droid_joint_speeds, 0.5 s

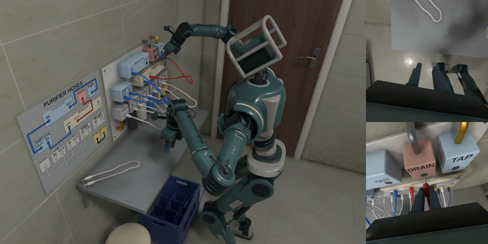R joints 131 31 -102 89 91 -79 57, 565 -138 1225, 63 -1 -78, 0 -100 1, 13. L joints 128 95 -101 135 101 -101 34, 301 355 1047, 20 -3 -98, -14 -99 0, 28. Torso joints 370. Base. Camera -77 1151 1763, 31 -77 -56, -93 -38 1

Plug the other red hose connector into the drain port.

[-0.04, -0.05, 0.00, -0.11, -0.02, 0.02, -0.05, 1.00, 0.00, 0.00, 0.00, 0.00, 0.00, 0.00, 0.00, 0.75, 0.000, 0.000, 0.000, 0.000]
